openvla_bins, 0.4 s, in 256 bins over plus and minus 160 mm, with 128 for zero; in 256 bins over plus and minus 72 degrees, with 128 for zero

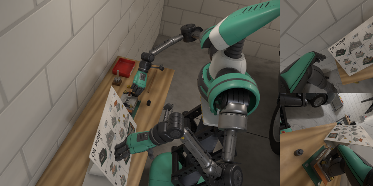R -21 4 1561, -41 68 61, 1 67 -74, 0, tips 16 38 123, 16 56 124, 6 43 71, -10 40 63, -21 40 57. L -16 216 942, -11 74 67, 99 14 0, 96, tips 15 12 123, 21 -106 124, 4 -106 125, -13 -107 122, -28 -104 102. Base. Camera 1132, 11 -74 -67

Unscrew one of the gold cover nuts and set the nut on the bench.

129 128 127 132 98 101 0 127 117 132 126 139 133 128 128 129 128 128 129 128 128 129 128 128 128 128 128 128 255 128 128 128 128 128 128 128 128 128 128 128 128 128 128 128 128 128 128
